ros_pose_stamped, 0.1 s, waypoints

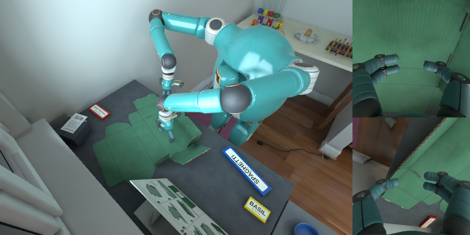R 360 -216 76, 12 6 -99, 68 72 12, 46, tips 0 -32 129, 12 31 131, -12 31 131. L 482 -36 41, 1 -2 -100, 3 100 -2, 46, tips 0 32 130, 12 -31 130, -12 -31 130. Base. Camera 752 445 838, -36 -53 -77, -83 56 1
right_pose: {position: {x: 0.3595, y: -0.2157, z: 0.0762}, orientation: {x: 0.370, y: 0.926, z: 0.050, w: 0.044}}
right_gripper: {position: 0.0462}
right_thumb: {thumb_x: 0.0000, thumb_y: -0.0324, thumb_z: 0.1292}
right_index: {index_x: 0.0115, index_y: 0.0312, index_z: 0.1307}
right_middle: {middle_x: -0.0115, middle_y: 0.0308, middle_z: 0.1307}
left_pose: {position: {x: 0.4822, y: -0.0355, z: 0.0413}, orientation: {x: 0.015, y: 1.000, z: -0.010, w: 0.007}}
left_gripper: {position: 0.0459}
left_thumb: {thumb_x: 0.0000, thumb_y: 0.0323, thumb_z: 0.1296}
left_index: {index_x: 0.0115, index_y: -0.0308, index_z: 0.1304}
left_middle: {middle_x: -0.0115, middle_y: -0.0306, middle_z: 0.1303}
base: {forward: 0.0000, left: 0.0000, turn_left: 0.000}

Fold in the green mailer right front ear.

right_pose: {position: {x: 0.3395, y: -0.2400, z: 0.0732}, orientation: {x: 0.438, y: 0.896, z: 0.056, w: 0.049}}
right_thumb: {thumb_x: 0.0000, thumb_y: -0.0324, thumb_z: 0.1291}
right_index: {index_x: 0.0115, index_y: 0.0303, index_z: 0.1306}
right_middle: {middle_x: -0.0115, middle_y: 0.0311, middle_z: 0.1308}
left_pose: {position: {x: 0.4873, y: -0.0511, z: 0.0273}, orientation: {x: 0.015, y: 1.000, z: -0.011, w: 0.010}}
left_gripper: {position: 0.0462}
left_thumb: {thumb_x: 0.0000, thumb_y: 0.0325, thumb_z: 0.1296}
left_index: {index_x: 0.0115, index_y: -0.0310, index_z: 0.1304}
left_middle: {middle_x: -0.0115, middle_y: -0.0291, middle_z: 0.1305}
base: {forward: 0.0003, left: 0.0001, turn_left: -0.001}
